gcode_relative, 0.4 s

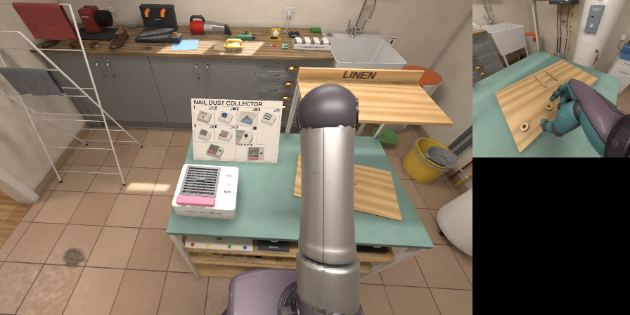R 490 -179 123, 55 19 -81, 33 -95 0, 28, tips 15 17 124, 15 76 125, 7 43 74, -10 40 66, -21 39 59. Base. Camera 19 157 847, 64 3 -76, 4 -100 0

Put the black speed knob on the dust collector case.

G91 G1 X5.1 Y-78.0 Z-38.5 A0.4 B-1.5 C-11.6 S28.0
